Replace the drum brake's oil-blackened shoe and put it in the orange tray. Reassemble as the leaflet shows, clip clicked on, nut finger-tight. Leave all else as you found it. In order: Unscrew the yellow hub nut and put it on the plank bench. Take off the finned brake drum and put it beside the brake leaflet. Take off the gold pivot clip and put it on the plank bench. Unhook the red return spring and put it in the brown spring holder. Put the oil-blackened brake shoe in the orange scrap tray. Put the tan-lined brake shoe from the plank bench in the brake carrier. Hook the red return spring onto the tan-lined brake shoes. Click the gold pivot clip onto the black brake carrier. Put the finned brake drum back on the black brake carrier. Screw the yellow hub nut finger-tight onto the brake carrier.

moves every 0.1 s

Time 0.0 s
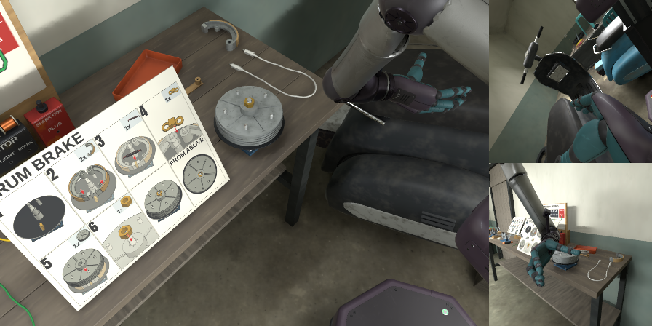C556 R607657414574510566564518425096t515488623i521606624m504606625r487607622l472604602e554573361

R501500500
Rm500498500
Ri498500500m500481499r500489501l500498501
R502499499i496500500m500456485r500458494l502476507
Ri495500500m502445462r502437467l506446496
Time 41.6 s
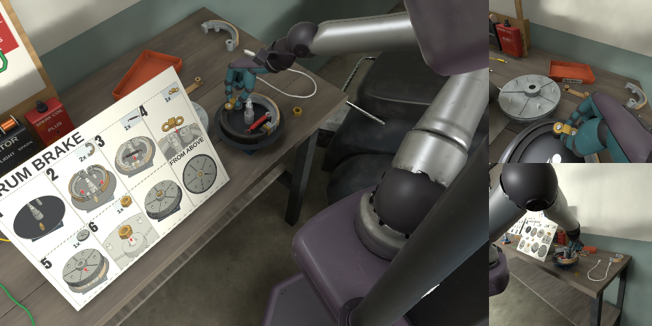C556 R494689427471591470428500569003t515533625i516560626m506543573r490540565l478539559e611615402

R500499499t502518493m500500497l501500497
R500496498m500500497r500500497
R500492498m500500497r500500497l501500498e503504501
R500489498m500500497l501500498e504503500
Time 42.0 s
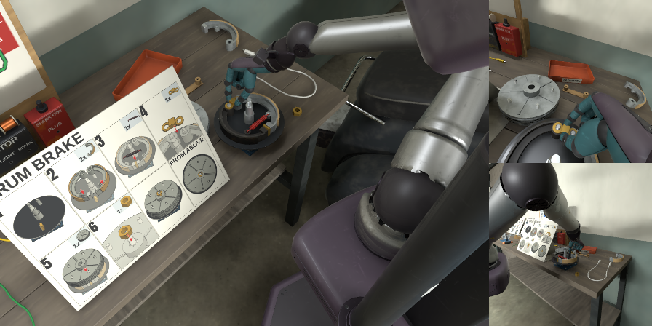C556 R494689427471591470428500569002t516534624i519559626m506544569r490540562l479539556e611615401

R500486499500499500500m500500497r500500497l500500498e504505500
R499487507500496500500e503514505
R497488518500492500500t504517494m500500497r500501497l500500498
R495492534499486500500
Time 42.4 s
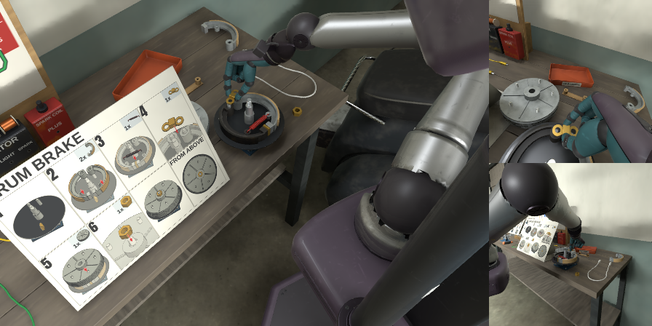C556 R494685429472591469425500566002t513534624i520558626m506544566r490540559l479539554e613618403

R494499546499482500500t506518494m500500497r500501498l500501498
R492510553499478500500
R492521554500477500500e463561530
R493533546500477500500t506518494m500502499r500501499l500501499e460557525
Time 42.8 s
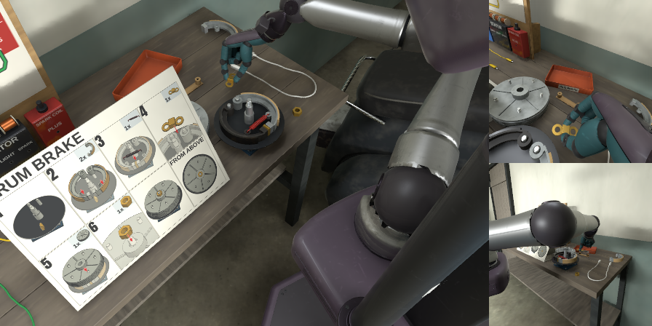C556 R492687446480590462412501548002t515533624i520558626m506544563r490541557l478540552e606637412

R495541537501478500500e459551520
R497543523501480500500
R498539513501484501500t505518494r499502499l500501499
R499530506500489500500
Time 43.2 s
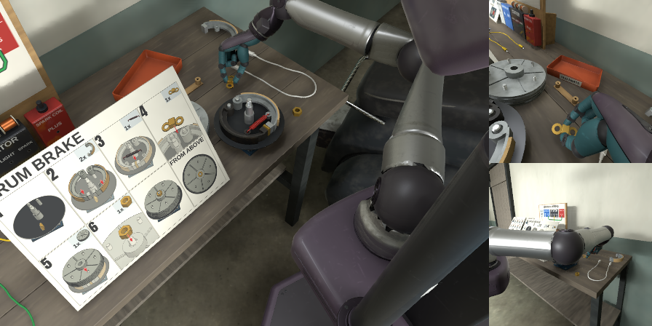C556 R491700456489590459403500526004t516533624i520558626m506546563r490542556l478541551e594652418

R500521502
R500512500
R500505499501500500500
R500501499
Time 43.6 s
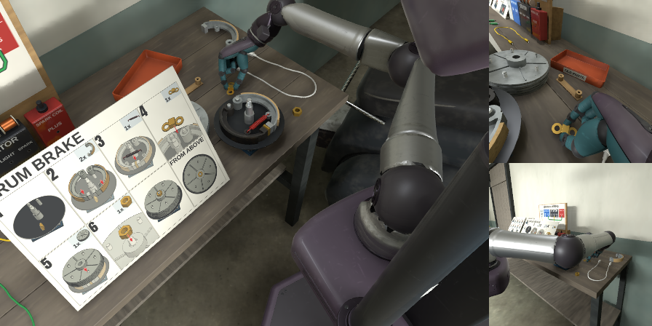C556 R491706456491590458402501521004t517533624i520558626m506546563r489543555l478542550e592656419

hold
Rt505518494i500479491
hold
Rt502509497i497489496
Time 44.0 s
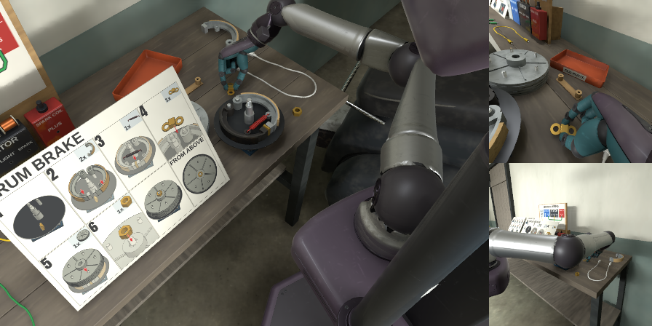C556 R491706456491591459402500522003t518533624i526557626m506546563r489543555l478542550e592656419

R500499499499500500500t499500500i494500500
Rt500498500i495503500
Rt500496500i499504500
R500497499501500500500t500496500i500504500
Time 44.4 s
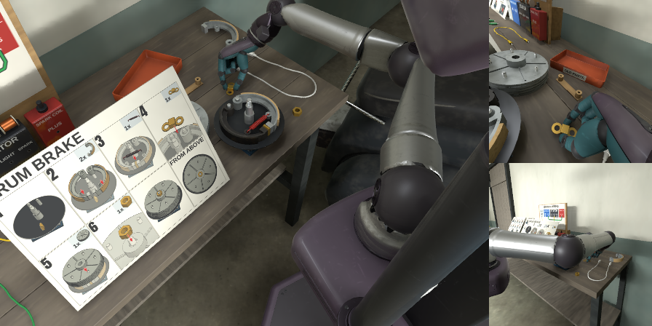C556 R491706456491590458402501522007t517530624i520561627m506546563r489543555l478542550e591656419

R501492499i500503500
R501483499501502500500t499501500i498503499m500499504r500499502l500499501
R502471497499505499500i497502499m500499506r500498506l501498505e506485499
R504459493498509497500i496501499m500500506r500499504l501498504e514475495
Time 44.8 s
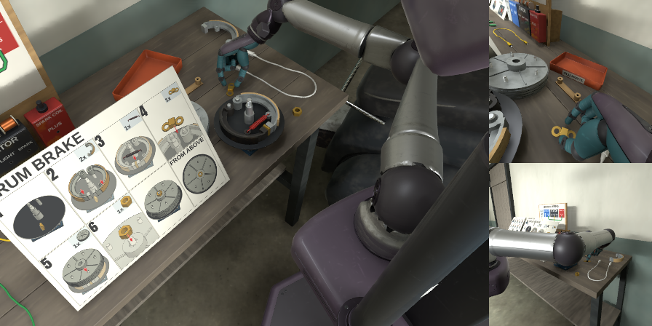C556 R491702456491590458403501523010t516529624i518564626m506545566r490542558l478541552e593653419

R508450485498513496500t499501500m500500506r501497504l501498506e522465492
R513446475497515496500t499500500m500499505r501498504
R519448466497517496500i499499500l501500504
R524456457496517496500m500499503r500500502
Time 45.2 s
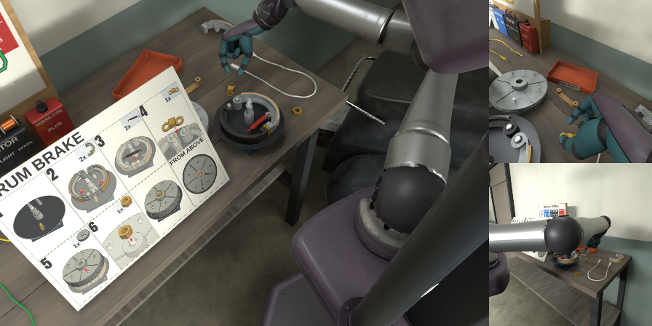C556 R495685450488590458408506538009t516530624i516564625m506544572r491539563l479539558e601640415

R527465450496517496500r500500502e545455469
R530475445495517496500l500500501e544458465
R531483443495517496500e543460460
R531493443495517496500r499501501e539462458
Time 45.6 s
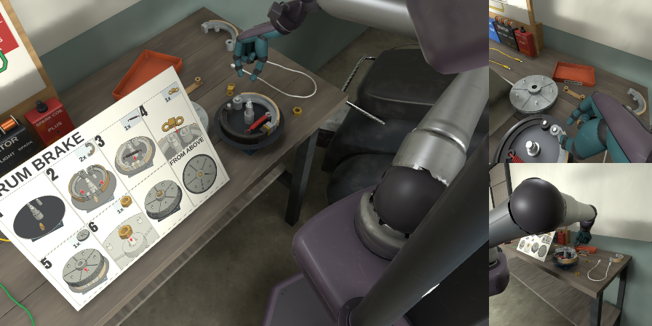C556 R503675432483588456418512556009t515530624i515564626m506543574r491539565l479539560e616625403

R529504446495516497500e533468459
R523516457496513497500e524478469
R514528474
R506532489
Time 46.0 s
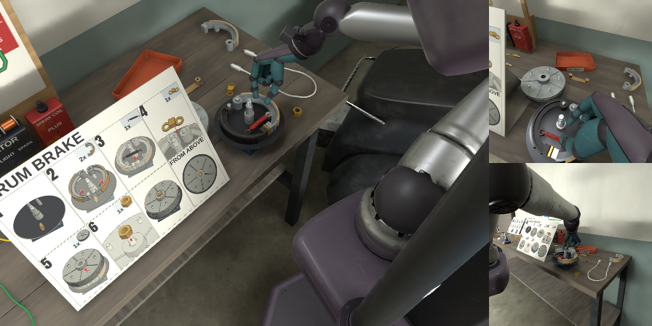C556 R511679417479587456428517567009t515530624i515564626m506543574r490540566l479539560e625616392

R501529497
R500520499
hold
hold
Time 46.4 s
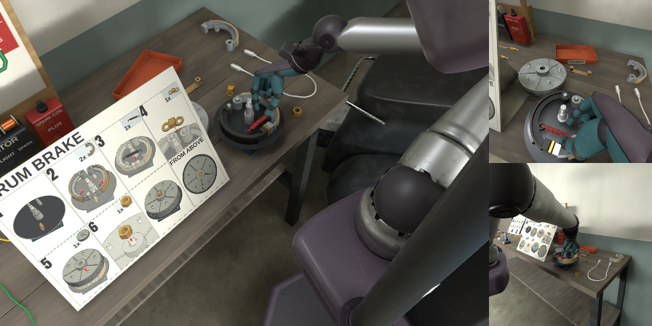C556 R511687417479587455428518568009t515530624i515564626m506543574r490540566l479539560e625618393

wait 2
Rt500502499i500497499
Rt500508498i501491498m500500498r500500499l500500498
Rt500503499i500497499m500501500r501500500l500500499
Rt500507498i501493498m500500498r500500498l500500498
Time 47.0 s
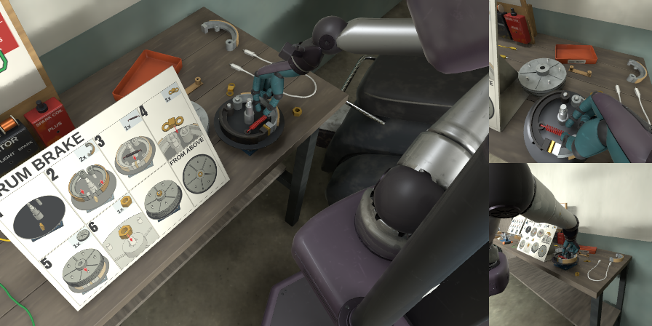C556 R511687417479587455428518568001t515535623i516558624m506543573r490540565l478539559e625618393

Rt499498501i499504501m500500501r500500501l500500501
Rt500501500i500498500m499500500r499500500l501500500
Rt501507498i501492497m500500498r500501498l501500498
Rt500498501i500502501m500500501r500500501l500500501
R500502499i499506502
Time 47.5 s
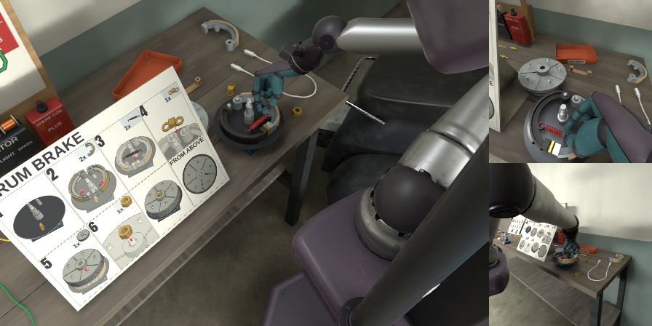C556 R511687417479587455428518568000t516539622i517553623m506543572r490540564l479539558e625618393

R500506499r500500502l500500502
R500510498t500497501
R500512498
R500513499
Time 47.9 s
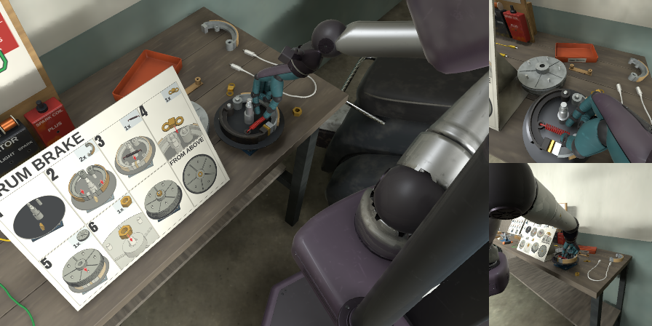C556 R511690417479587455428518567005t515533624i516561626m506543574r490540566l479539560e624618394

R500511499
R500508499
hold
R500502499
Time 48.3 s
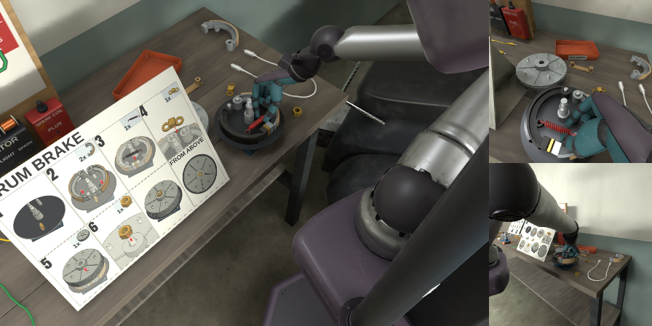C556 R511693417479587455428518567005t515532624i516561626m506543574r490540566l479539560e624619395

hold
Rt499500500
hold
Ri500495500
R500500499500500501500
Ri501494500
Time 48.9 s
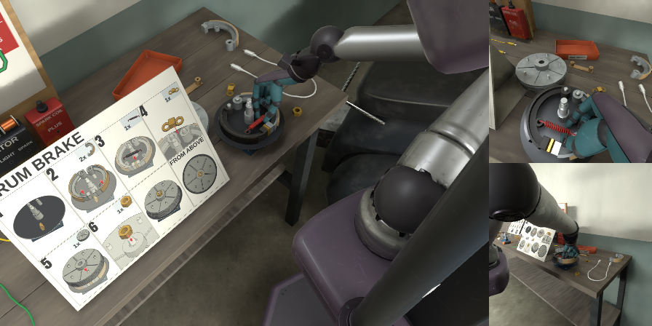C556 R511693417479587455428518567003t515532624i516558626m506543574r490540566l479539560e624619395

Ri501494500
R500500499501500500500i501494500
Rt500504499i500496498
R501499499t501509498i501493497m500500498r500500498l500500498
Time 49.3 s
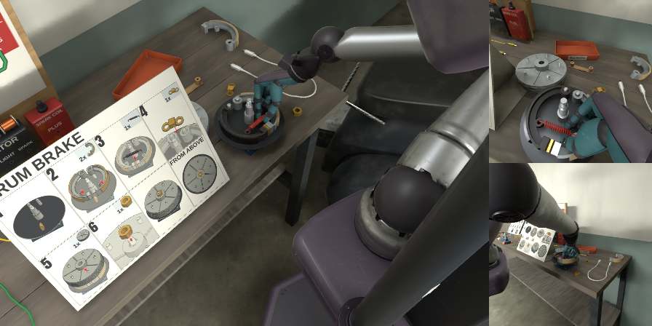C556 R511693417479587455428517568002t515532625i516554626m506543574r490540566l479539560e624619395

R501493498t501514496i502490495m500500497r500500497l501500497e502500498
R501486499t501513496m500500497e503498496
R500481499t501513496i502488495m500500497r500500497l501501497e502496495
R500477499t501512497i502488496m500500497r500500497e502494494
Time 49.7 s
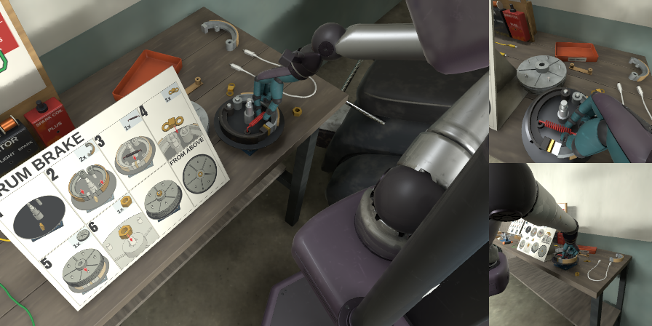C556 R511690417479587456428517568000t515534624i516555625m506544571r490540563l479540556e625619394

R500469499t501511497m500500497l500500498e502491493
R498461501m500500497r500500497l500500498e500489493
R487459510e489488503
R473463522499500499500m500500497r500501497l500501498e475490516
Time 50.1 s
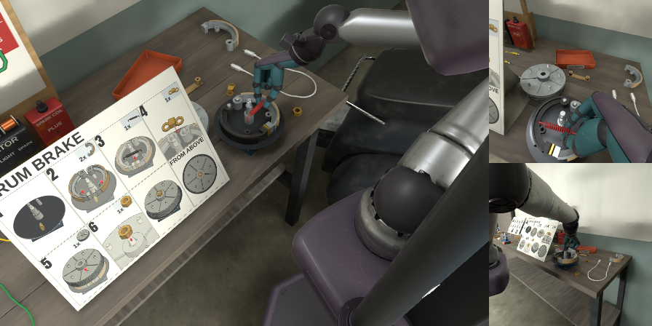C556 R511679418479587456428517568000t515534624i517555626m506544567r490540560l479540554e624615392

R458473533e459496530
R450484540499501499500m500500497r500501498l500501498e450501536
R447495542e446507537
R447502543e444512535
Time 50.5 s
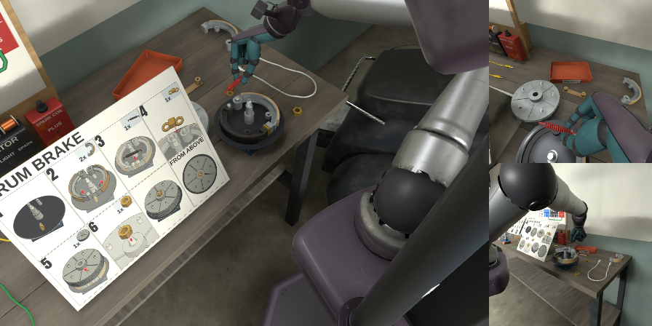C556 R496672430480587455429519568000t515534624i517555626m506544564r490541557l478541552e610615403

R448509542500501500500m500501498r499501499e443516532
R448515542500501500500e442520529
R450522541500501499500e442525526
R453529539500501499500
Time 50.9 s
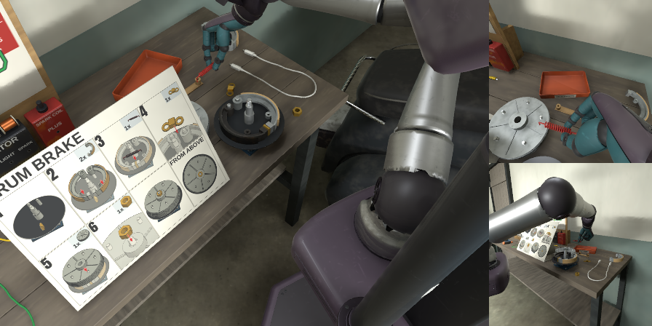C556 R479676445480586454429520568001t515534624i517555626m506545563r490542557l478541551e591621413

R459536535
R466542529
R475543521500501500500
R484541514t503511496r500501499
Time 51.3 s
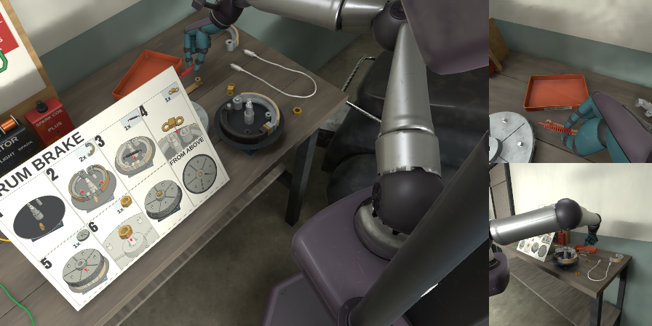C556 R466688456480586453430521568001t515534624i517555626m506545562r490542557l478541551e575631419

R492534507e487521505
R497526503501501500500e493517504
R499516501
hold
